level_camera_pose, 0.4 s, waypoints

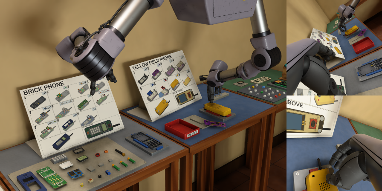R 339 708 1738, -1 100 -2, 6 2 100, 19, tips 15 30 124, 22 64 125, 5 63 125, -11 40 66, -27 38 59. L -176 474 1341, 14 99 11, -64 17 -75, 96, tips 15 12 123, 26 -105 124, 5 -106 125, -16 -106 122, -40 -102 103. Base. Camera 767, -1 36 93, 100 3 0
R585677684499600498506502600019t500500500i500500500m500500500r500500500l500500500 L456619585514599511436517425096t500500500i500500500m500500500r500500500l500500500 B500500500

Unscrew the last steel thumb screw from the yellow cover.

R585677685500600500582500557019r500501500 L456618585
